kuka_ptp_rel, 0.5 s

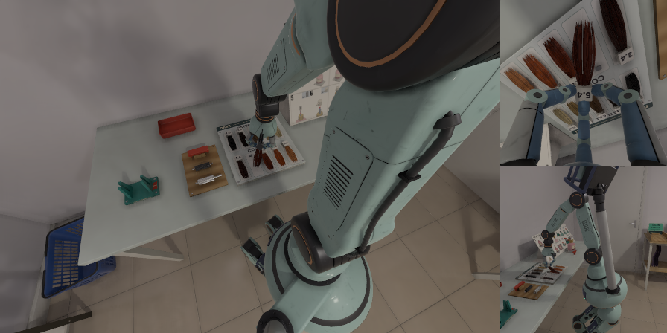R joints 23 -1 131 7 35 -37, 313 -138 90, 11 -5 -99, 98 16 10, 20, tips 0 -20 145, 18 11 145, -11 7 143. Torso joints 215. Base. Camera 27 165 598, 39 -34 -86, -66 -75 0

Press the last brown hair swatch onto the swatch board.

PTP_REL {A1 -5.86, A2 9.73, A3 -7.26, A4 -2.17, A5 7.08, A6 -20.00}
GRIP(5.0)
SET_thumb({thumb_x 1.0, thumb_y -0.3, thumb_z 0.4})
SET_index({index_x 1.4, index_y -0.3, index_z 1.5})
SET_middle({middle_x -3.9, middle_y 1.7, middle_z 3.0})
